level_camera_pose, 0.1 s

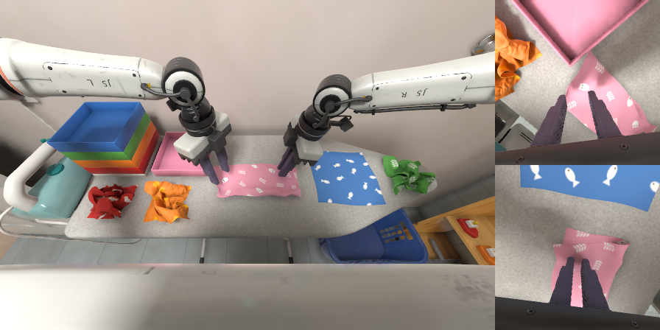R 110 435 286, -20 98 0, 1 0 -100, 13. L -80 403 252, 10 99 -7, 52 1 85, 39. Base. Head 0 55. Camera 1344, 0 82 57, 100 0 0
R528609321480598500501500400013 L480601313510599493552501585039 B500500500 E500500

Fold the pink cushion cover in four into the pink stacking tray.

R526609323480598500501500400013 L480600314507599492564502577041
